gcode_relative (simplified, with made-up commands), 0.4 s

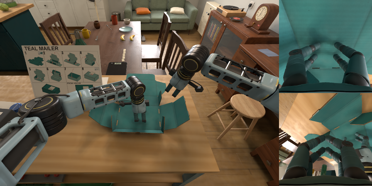R 552 -157 161, 28 10 -95, -77 62 -17, 0, tips 19 -7 130, 19 6 131, -19 6 130, -19 -7 130. L 505 -10 18, 2 -13 -99, 100 -3 2, 33, tips 19 29 129, 19 -20 128, -19 -30 130, -19 30 131. Base. Head 0 47. Camera 131 -1 595, 68 0 -73, 0 -100 0

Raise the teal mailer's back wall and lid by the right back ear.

T1 G91 G1 X34.3 Y20.5 Z-1.9 A14.6 B-8.9 C-30.0 S0.0
T2 G91 G1 X0.0 Y0.0 Z0.0 A0.0 B0.0 C0.0 S45.3
